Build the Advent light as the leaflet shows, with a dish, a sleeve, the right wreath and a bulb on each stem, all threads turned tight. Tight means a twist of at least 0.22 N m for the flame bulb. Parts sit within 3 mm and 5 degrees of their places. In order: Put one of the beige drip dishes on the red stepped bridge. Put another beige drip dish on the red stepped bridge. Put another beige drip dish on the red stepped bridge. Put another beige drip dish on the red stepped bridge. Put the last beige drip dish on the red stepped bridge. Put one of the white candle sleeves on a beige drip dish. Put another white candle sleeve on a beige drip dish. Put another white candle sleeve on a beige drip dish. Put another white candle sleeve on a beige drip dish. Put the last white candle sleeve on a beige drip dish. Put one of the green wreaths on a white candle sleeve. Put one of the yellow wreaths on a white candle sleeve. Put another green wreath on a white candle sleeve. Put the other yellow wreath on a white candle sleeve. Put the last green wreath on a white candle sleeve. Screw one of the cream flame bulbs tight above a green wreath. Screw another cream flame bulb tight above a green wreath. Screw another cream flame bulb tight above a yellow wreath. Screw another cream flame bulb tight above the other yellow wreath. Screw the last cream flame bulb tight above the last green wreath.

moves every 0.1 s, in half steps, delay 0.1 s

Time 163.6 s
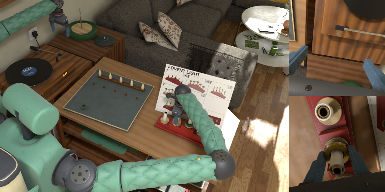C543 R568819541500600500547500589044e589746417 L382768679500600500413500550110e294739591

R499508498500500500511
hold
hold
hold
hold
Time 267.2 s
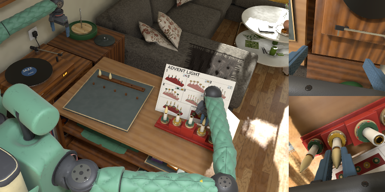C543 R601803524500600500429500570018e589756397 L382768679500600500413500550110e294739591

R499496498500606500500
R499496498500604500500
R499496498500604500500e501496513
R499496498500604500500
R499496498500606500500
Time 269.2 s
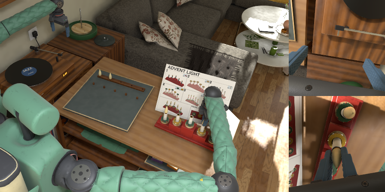C543 R601803524500600500494500400018e589754397 L382768679500600500413500550110e294739591

R499496498500606500500
R499496498500606500500e502498517
R499496498500604500500
R499496498500598500500e501494513
R499496498500560500500
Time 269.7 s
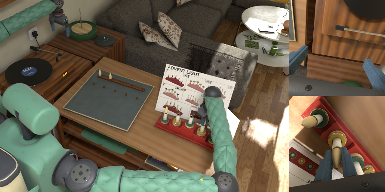C543 R601803524500600500409500459018e589753397 L382768679500600500413500550110e294739591

hold
hold
R499496498500500500500
R499496498500500500510
R499496498500500500508
hold
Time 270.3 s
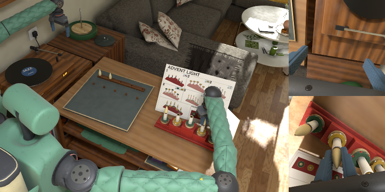C543 R601803524500600500405500468028e589753397 L382768679500600500413500550110e294739591

hold
R499498498500492500500
R499498498500456500500
R499496498500416500500
R499496498500398500500e502500517
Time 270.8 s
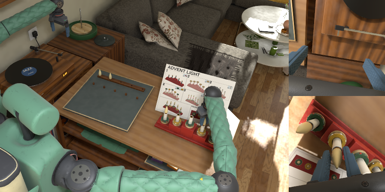C543 R601803524500600500411500454026e589753397 L382768679500600500413500550110e294739591

R499498498500396500500
R499496498500394500500
R499498498500394500500e501502510
R499496498501392502500
R499496498500396500500
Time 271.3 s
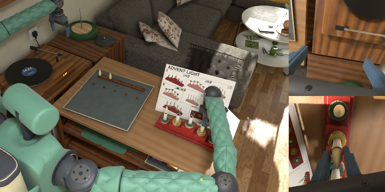C543 R601803524500600499489500401026e589753397 L382768679500600500413500550110e294739591

R499496498502394499500e502502514
R499498498500396500500
R499498498500394500500
R499498498500396500500e501498513
R499496498500394500500
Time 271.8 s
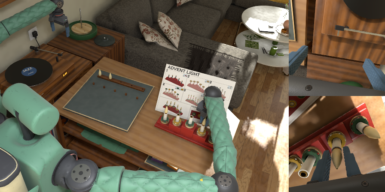C543 R601804524500600500584500445026e589754397 L382768679500600500413500550110e294739591

R499494498500394500500
R499496498500394500500
R497498497500394500500e502502514
R499496498500394500500
R499496498500394500500
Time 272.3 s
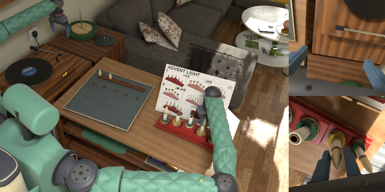C543 R601803524500600500591500541026e589755397 L382768679500600500413500550110e294739591

R499498498500394500500e502502517
R499498498500396500500
R499496498500392500500
R499498498500402500500e502500517
R499496498500440500500
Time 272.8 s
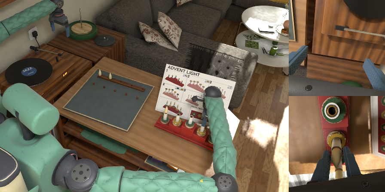C543 R601803524500600500515500599026e589755397 L382768679500600500413500550110e294739591

R499496498500478500500
hold
R499496498500500500483
R499496498
hold
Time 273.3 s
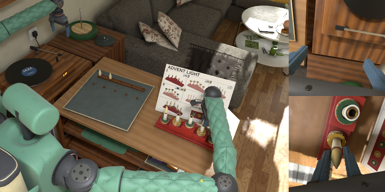C543 R601803524500600500496500600026e589755397 L382768679500600500413500550110e294739591

hold
hold
hold
R499498498500508500500
R499498498500546500500
R499498498500586500500
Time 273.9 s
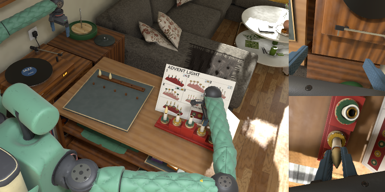C543 R601803524500600500504500600018e589755397 L382768679500600500413500550110e294739591

R499498498500600500500e501496513
R499498498500606500500
R499498498500606500500
R499498498500604500500
R499498498500604500500e502498517
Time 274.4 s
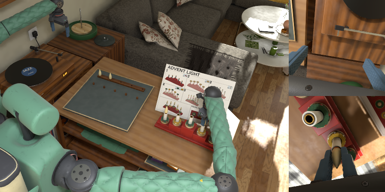C543 R601803524500600500579500562018e589755397 L382768679500600500413500550110e294739591

R499498498500606500500
R499498498500606500500e501494513
R499498498500608500500
R499498498500606500500
R499498498500606500500
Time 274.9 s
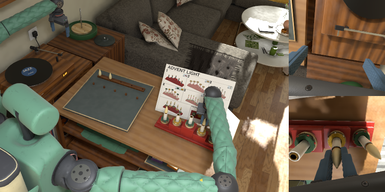C543 R601803524500600500594500467018e589754397 L382768679500600500413500550110e294739591

R499498498500604500500e501494513
R499498498500602500500
R499498498500576500500
R499498498500552500500
R499498498500544500500
